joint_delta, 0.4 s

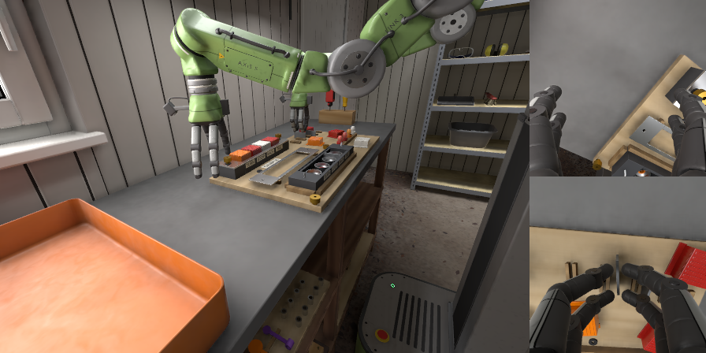R joints -5 18 41 33 143 113 -128, 603 -149 913, 0 0 -100, 10 -99 0, 8, tips 18 -12 146, 18 12 146, -18 12 147, -18 -12 147. L joints 26 34 -1 77 123 144 -141, 546 426 968, 0 0 -100, 53 -85 0, 126, tips 18 74 147, 18 -74 147, -18 -74 147, -18 74 147. Torso joints 818. Base. Camera 144 801 1152, 52 -75 -40, -83 -55 -6

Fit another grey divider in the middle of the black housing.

R500511469496517467517499t500500500i500500500m500500500r500500500 B500500500
